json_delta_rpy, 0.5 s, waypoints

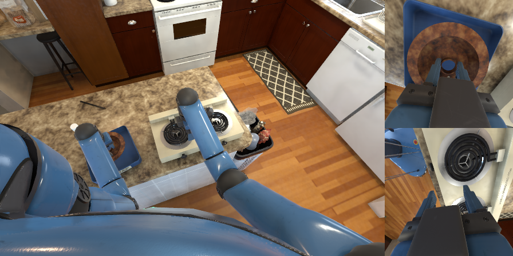R 487 119 183, 0 0 -100, 85 52 0, 68. L 364 503 84, 15 14 -98, 71 -70 1, 39. Base. Camera 98 15 866, 51 11 -85, 21 -98 0

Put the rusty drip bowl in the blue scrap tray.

{"right": {"position": {"x": -0.2, "y": 0.2, "z": -0.2}}, "left": {"position": {"x": 0.3, "y": 0.2, "z": -36.2}, "rotation": {"roll": 0.5, "pitch": 0.1, "yaw": 0.5}, "grip": 0.31}, "base": {"forward": -0.2, "left": -0.1, "turn_left": 0.0}}
